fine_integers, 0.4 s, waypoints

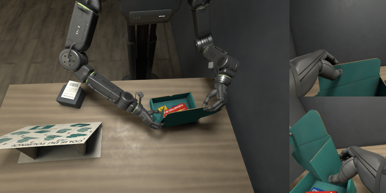R 538 2 152, -1 90 -43, 100 4 7, 46, tips 12 8 105, 17 67 105, 3 67 105, -10 68 102, -23 70 92. L 557 160 295, 32 -67 -67, -93 -10 -34, 0, tips 13 -35 103, 17 -47 104, 3 -43 105, -11 -42 102, -23 -43 92. Base. Camera 718 -141 829, -41 11 -90, 16 99 4
53817,169,15171,-14755,-16037,-10026,4626,1168,839,10481,1744,6734,10530,294,6717,10513,-1016,6761,10210,-2321,6995,9221,55744,15975,29517,18431,-19053,11232,0,1305,-3537,10265,1679,-4653,10393,347,-4296,10497,-1075,-4177,10213,-2336,-4345,9186,0,0,0

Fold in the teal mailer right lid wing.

54286,2292,14968,-14866,-15982,-10066,3814,1269,1346,10473,1793,6449,10531,295,6173,10512,-1014,6010,10212,-2317,6227,9153,55776,15981,29509,18462,-19037,11228,0,1408,-5604,9209,1656,-3378,9781,447,-2794,9496,-1022,-3927,10091,-2333,-4337,9185,-1,-9,-1
